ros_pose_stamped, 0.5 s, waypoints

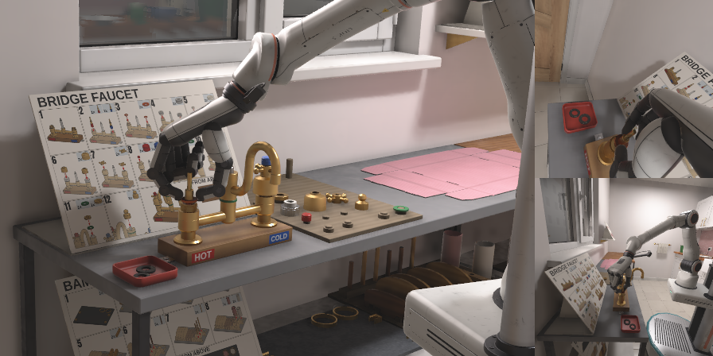R 514 435 103, -9 5 -100, 45 89 0, 10, tips 25 43 155, 26 85 157, 9 63 94, -15 59 84, -31 57 76. Base. Camera -927 921 559, 88 -39 -26, -39 -92 4
pose: {position: {x: 0.5142, y: 0.4352, z: 0.1030}, orientation: {x: -0.234, y: -0.971, z: -0.012, w: 0.047}}
gripper: {position: 0.0100}
thumb: {thumb_x: 0.0247, thumb_y: 0.0426, thumb_z: 0.1551}
index: {index_x: 0.0255, index_y: 0.0849, index_z: 0.1574}
middle: {middle_x: 0.0094, middle_y: 0.0629, middle_z: 0.0939}
ring: {ring_x: -0.0146, ring_y: 0.0592, ring_z: 0.0840}
little: {little_x: -0.0310, little_y: 0.0575, little_z: 0.0760}
base: {forward: 0.0000, left: 0.0000, turn_left: 0.000}

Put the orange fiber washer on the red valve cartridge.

pose: {position: {x: 0.5142, y: 0.4354, z: 0.0990}, orientation: {x: -0.229, y: -0.972, z: -0.012, w: 0.047}}
gripper: {position: 0.0000}
thumb: {thumb_x: 0.0257, thumb_y: 0.0455, thumb_z: 0.1541}
index: {index_x: 0.0261, index_y: 0.0813, index_z: 0.1558}
middle: {middle_x: 0.0094, middle_y: 0.0629, middle_z: 0.0938}
ring: {ring_x: -0.0148, ring_y: 0.0595, ring_z: 0.0838}
little: {little_x: -0.0298, little_y: 0.0575, little_z: 0.0766}
base: {forward: -0.0002, left: 0.0000, turn_left: 0.000}
